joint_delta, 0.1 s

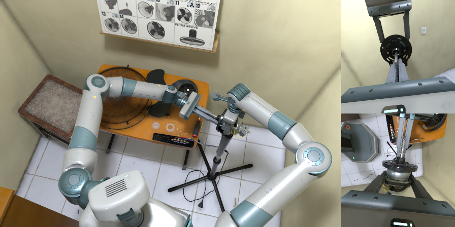R joints 108 32 -108 102 -78 81 -19, 606 -160 985, 0 -3 -100, 100 -10 1, 81. L joints 83 28 -111 87 16 36 58, 612 -95 949, -9 -99 -14, -100 10 -1, 5. Torso joints 678. Base. Camera -2 -182 2259, 39 20 -90, 41 -91 -3

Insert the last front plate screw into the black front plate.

R500500500500501500500490 L451499539476514536468501 B500500500
